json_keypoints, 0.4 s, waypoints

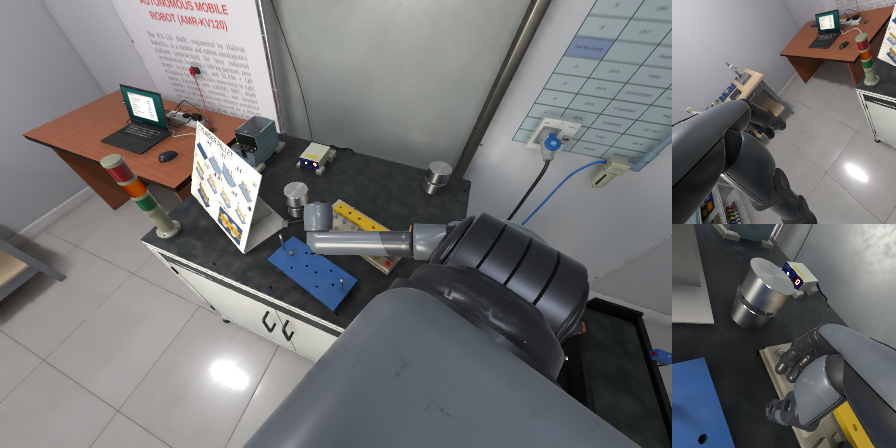R 505 -406 75, 2 -2 -100, 65 -76 3, 32, tips 17 22 123, 26 71 125, 6 71 124, -13 40 66. L 429 391 635, 0 0 -100, -100 0 0, 96, tips 17 13 122, 29 -106 123, 6 -107 125, -18 -107 121. Base. Head -47 51. Camera 102 -57 754, 43 -46 -78, -73 -68 0
{"right": {"points": [503.4, -403.7, 195.2, 488.4, -386.1, 74.6, 522.5, -425.9, 75.9], "thumb": [16.9, 22.1, 123.5], "index": [25.7, 71.1, 124.7], "middle": [5.6, 70.9, 124.2], "ring": [-13.1, 40.4, 66.1]}, "left": {"points": [428.6, 390.6, 754.5, 370.6, 390.6, 634.5, 486.6, 390.6, 634.5], "thumb": [16.9, 12.7, 121.9], "index": [29.1, -106.0, 123.5], "middle": [5.6, -106.9, 124.6], "ring": [-18.0, -107.0, 121.0]}, "base": [0.0, 0.0, 0.000], "head": [-0.820, 0.891]}

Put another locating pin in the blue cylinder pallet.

{"right": {"points": [491.8, -465.0, 184.9, 476.3, -448.6, 64.2, 512.3, -486.3, 65.7], "thumb": [17.0, 22.9, 123.5], "index": [25.7, 71.7, 124.7], "middle": [5.6, 71.0, 124.1], "ring": [-13.2, 40.0, 66.8]}, "left": {"points": [428.7, 391.7, 754.3, 370.7, 391.7, 634.3, 486.7, 391.7, 634.3]}, "head": [-0.821, 0.889]}
